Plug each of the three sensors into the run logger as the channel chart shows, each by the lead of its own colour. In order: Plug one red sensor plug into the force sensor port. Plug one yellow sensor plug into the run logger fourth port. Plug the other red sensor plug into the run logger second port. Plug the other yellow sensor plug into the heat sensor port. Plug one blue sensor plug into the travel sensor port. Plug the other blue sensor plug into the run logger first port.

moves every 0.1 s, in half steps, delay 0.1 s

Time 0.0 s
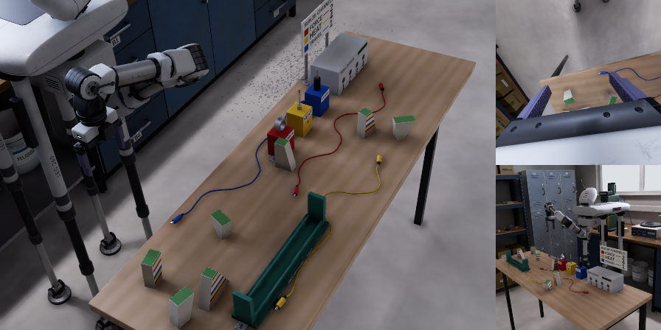C541 R389756552501600500556499583110e441729618

hold
R500496500
R500484500e500484500
R500470500e500468500
R500456500e500456500
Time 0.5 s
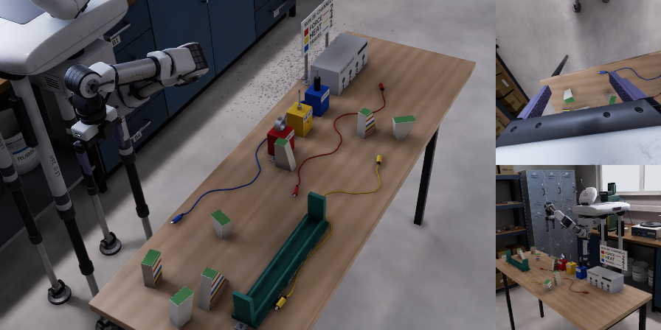C541 R389753552501600500556499583110e441726618

R500448500e498452499
R500446500e498452499
R500450500e498454499
R500456500e500456500
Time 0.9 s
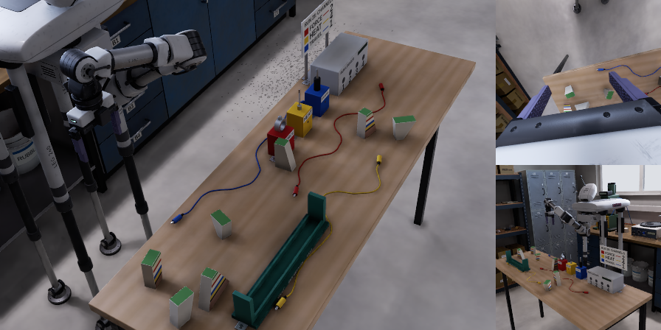C541 R389742552501600500556499583110e440717618

R500458500e500456500
R500458500e500456500
R500458500e500458500
R500458500e500458500
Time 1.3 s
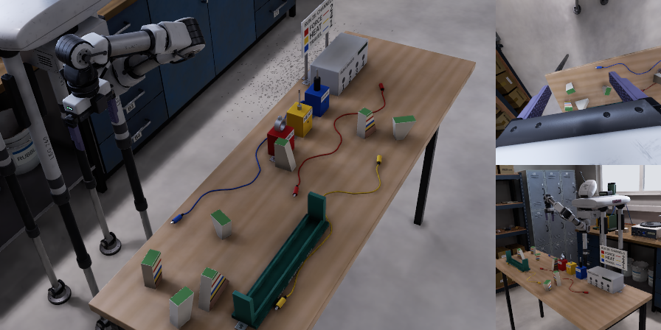C541 R389733552501600500556499583110e440708618

R500460500e500458500
R500466500e502460501
R500478500e504470501
R500492500
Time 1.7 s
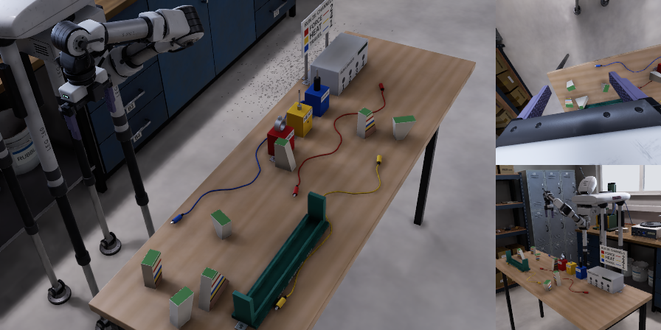C541 R389726552501600500556499583110e441700618

hold
hold
hold
hold
B501501500
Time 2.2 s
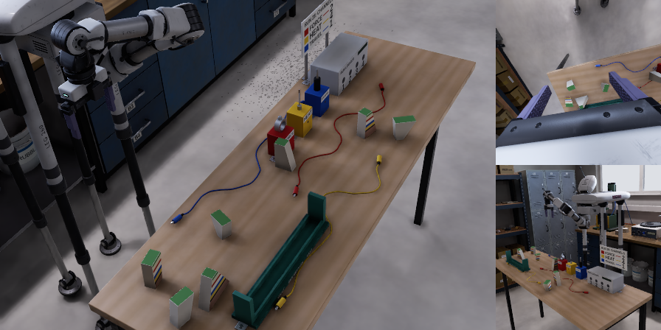C541 R389726552501600500556499583110e441699618

B503505501
B506510503
B509516505
B512522507
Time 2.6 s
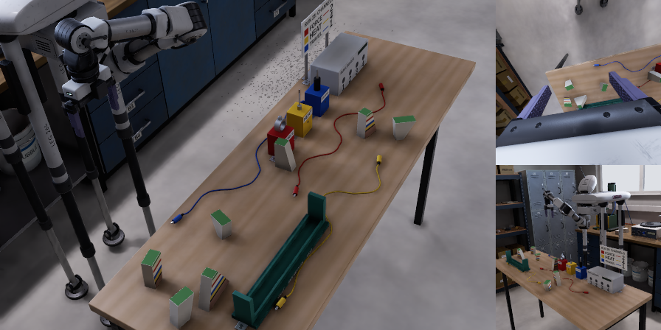C541 R393726555501600500555499584110e445699621

B516527508
B518532510
B521536511
B522539512
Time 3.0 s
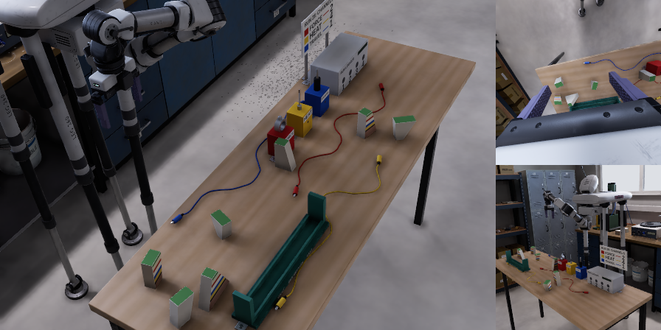C541 R410726563501600500553499585110e459699631

B524541513
B525543513
B525544513
B525545514
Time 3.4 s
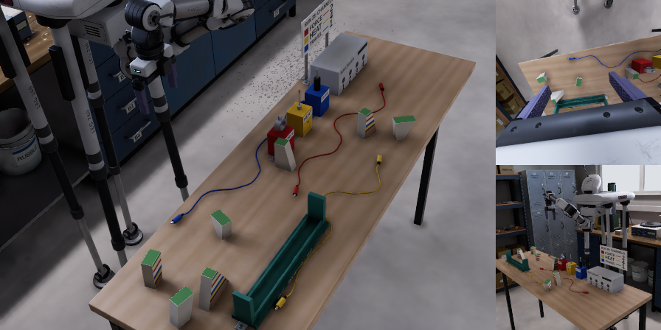C541 R432726576501600500550499587110e479699645

B525544514
B525543513
B523540512
B521538511
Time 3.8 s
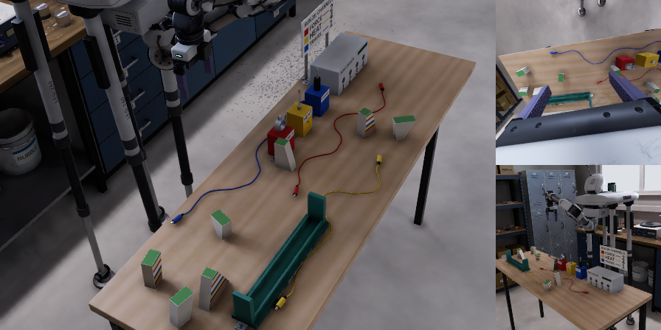C541 R454726590500600500546499589110e498699661

B519534511
B517530509
B515525508
B512519506
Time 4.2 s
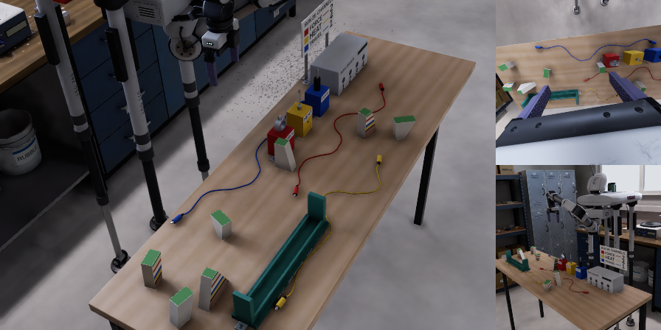C541 R469726600500600500544500590110e512699673

B508514504
B504508502
hold
hold
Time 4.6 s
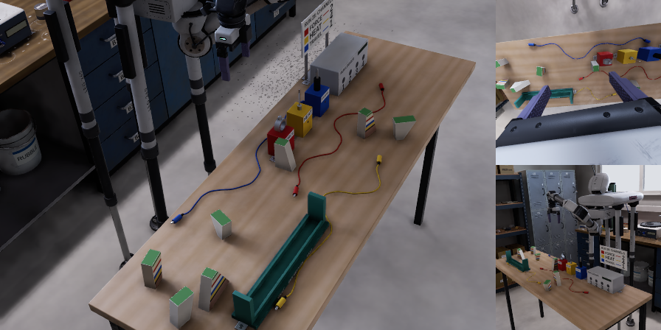C541 R474726604500600500543500590110e516699676

hold
hold
hold
hold
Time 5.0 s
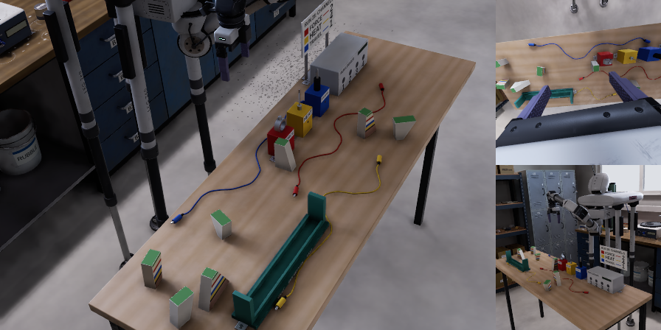C541 R473726603501600500543499590110e516699676

R500502498500498500500
R500502498500494500500
R502506496500488500500
R501508494500484502500e502502498
R503510490500478502500e504506498
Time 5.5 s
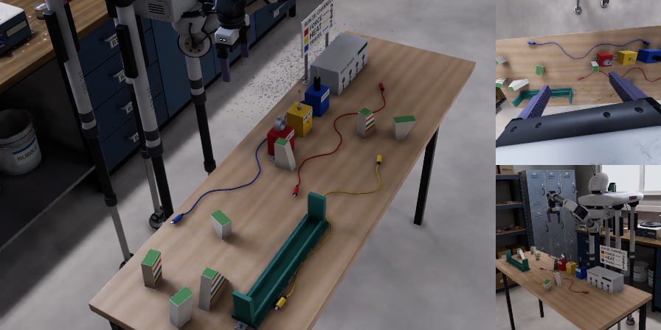C541 R474727603500600501538499593110e515699676

R503514488498472502500e502504498
R505516488498468502500e500502500
R505518486500464502500e502502500
R507520483500458504500e502502498
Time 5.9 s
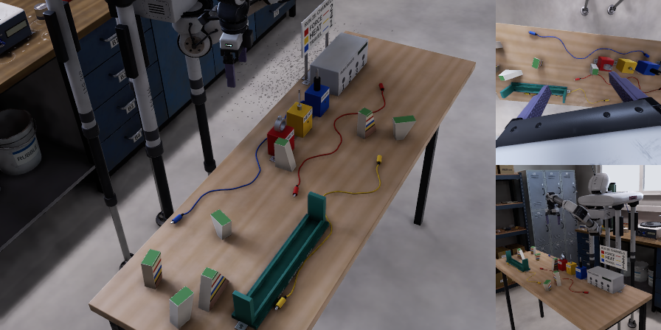C541 R474730601499600500521500598110e516700676

R506524481500452504500e502504498
R508526481500448504500e502504498
R508528479500444504500e502504498
R510530477500442504500e502504498
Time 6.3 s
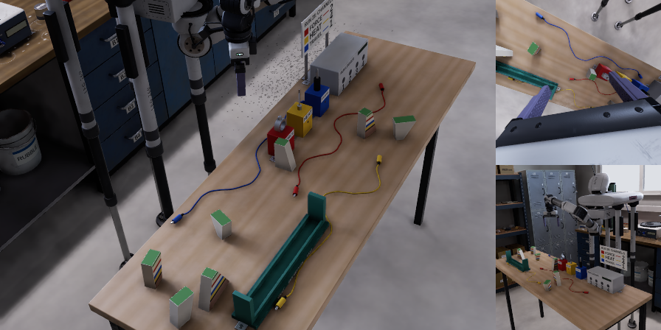C541 R476735597496600499483500599110e516700675

R512534479500438504500e502504498
R514536479503432506500e502504500
R514538477503428506500e502504498
R514540477503426506500e504506498
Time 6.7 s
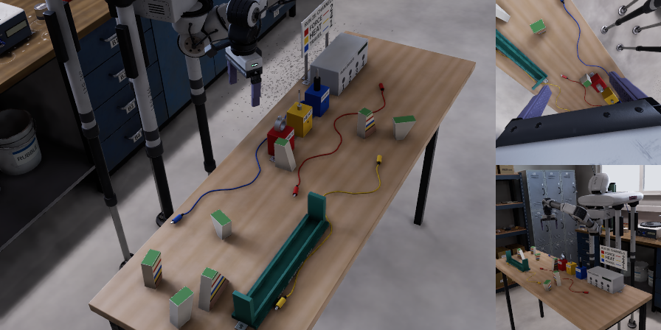C541 R478742592494600498441497580110e516701675

R516540477503424506500e504504498
R518542478503422506500e504504500
R520544478505420506500e502506498
R520546480505418506500e502506498
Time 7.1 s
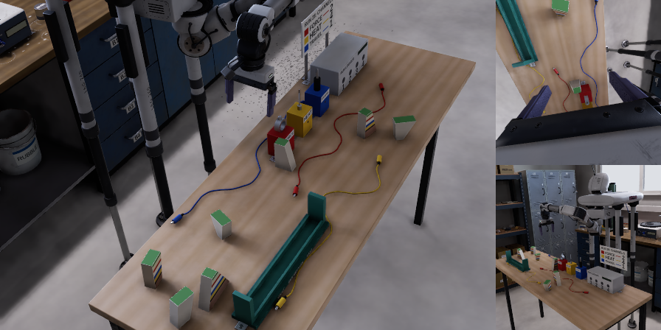C541 R482751587491600496408493538110e517702674

R520548480505418506500e502504500
R523548482505416506500e504504500
R525548482505416508500e504506500
R525548484505414508500e504506500
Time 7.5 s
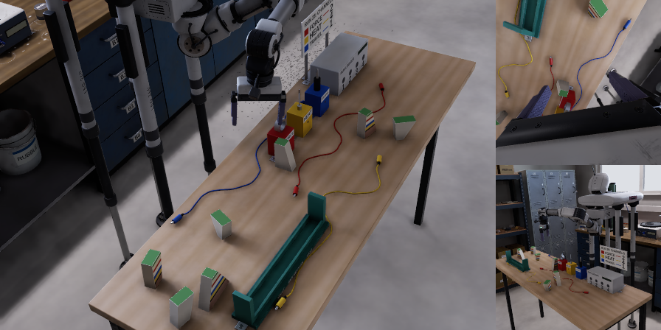C541 R486761584490599494403489479110e518703673

R525548486505414508500e502506500
R525548488505416508500e502504500
R527548490505418508500e502504500
R527548492505418508500e502504500
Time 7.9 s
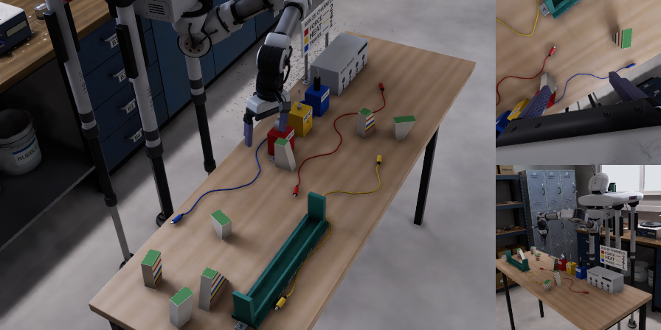C541 R491771581489599491433486427110e518704673

R528548494505420508500e502506500
R526546496507422507500e502504498
R526544496507424507500e502504498
R526542498505426506500e502504500
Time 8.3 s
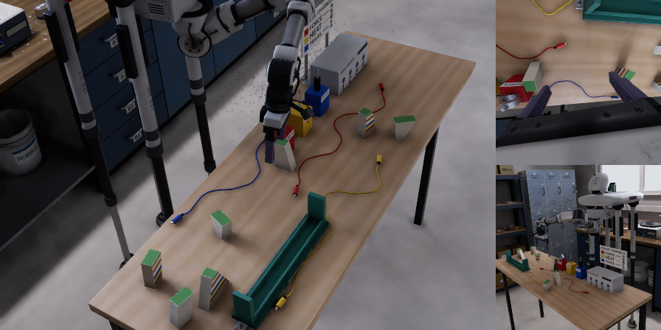C541 R497781580489599490484488402110e519705673

R526542500505428506500e502504502
R524540502503432508500e502504502
R522538500503436508500e502504500
R522534502503440508500e502504500
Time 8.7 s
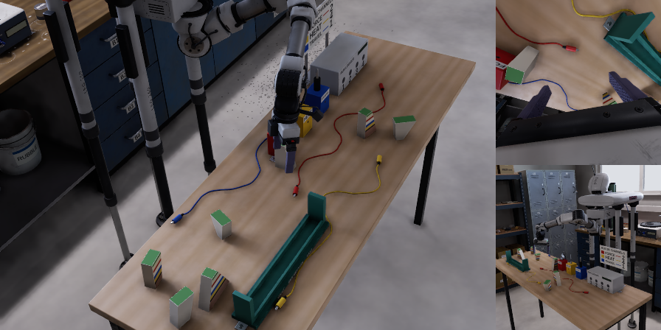C541 R502789579490599487534491406110e519706673

R522532502503444506500e502504500
R520530504503448506500e502502500
R518528504503452506500e502502500
R516526505503456506500e502502500
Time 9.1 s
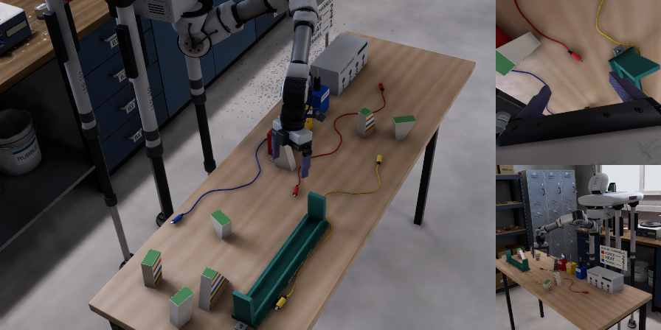C541 R506796580491599485568495427110e520707673

R514524505502460504500e500502500
R512518505502466504500e500502500
R512516503502472504500
R510514503500476504500
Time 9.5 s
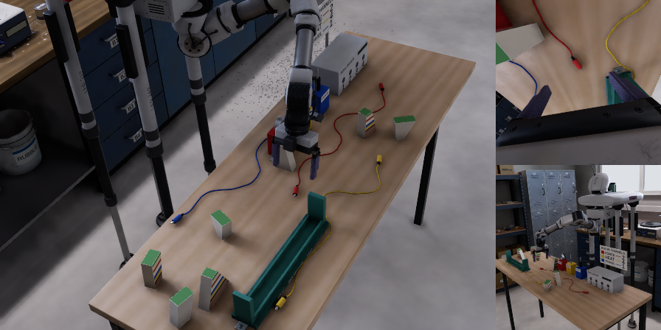C541 R509801581492599485585498448110e520708673

R506512501500482502500
R504508504500486500500
R504504502500492500500
R502502500500496500500
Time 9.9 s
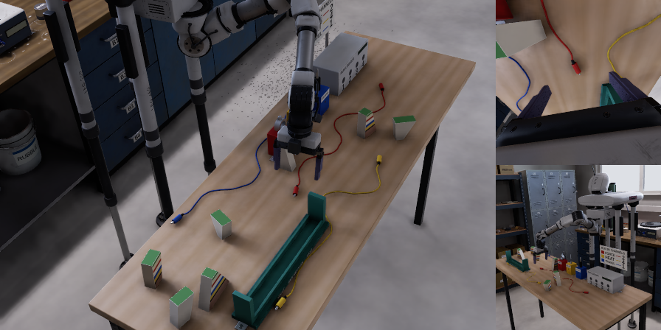C541 R511803582493598484591500459110e519707673

hold
hold
R500500500500500500460
R500508500500500500460e508514503
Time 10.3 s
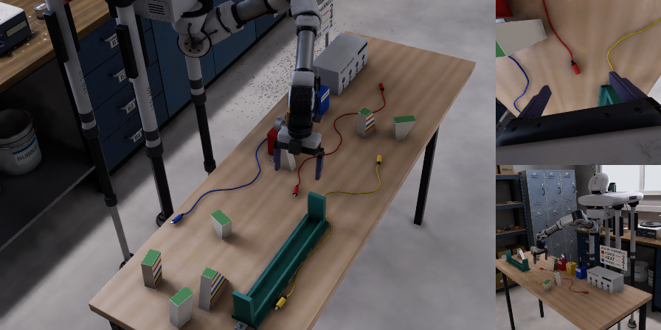C541 R511803581493598484592500460110e519707673

R498518500500502500460e514530503
R496542498500502502460e520546498
R494562499500502502460e519550490
R496568496500502500460
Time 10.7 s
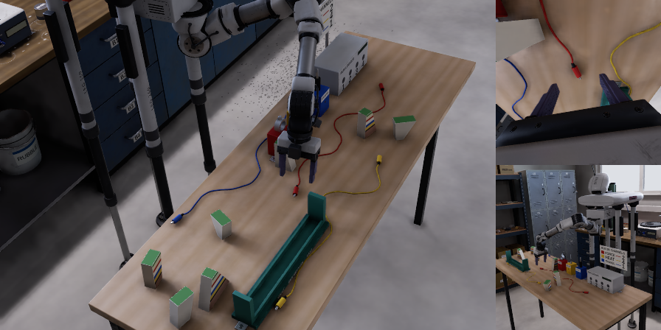C541 R510811581492598484591501459062e523715672

R496560498500502500467
R498542500
R500524500
R500508498
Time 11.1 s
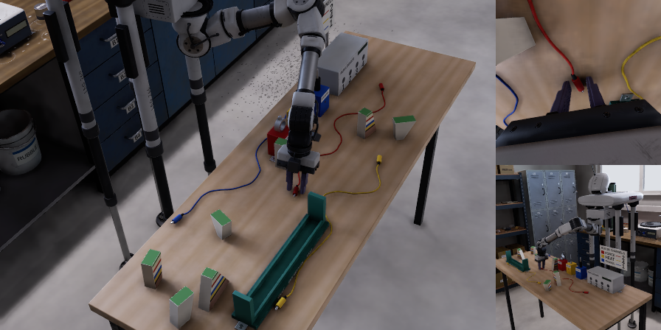C541 R510820581492598484591501458029e524720670

hold
hold
R500500502500500500470
hold
hold
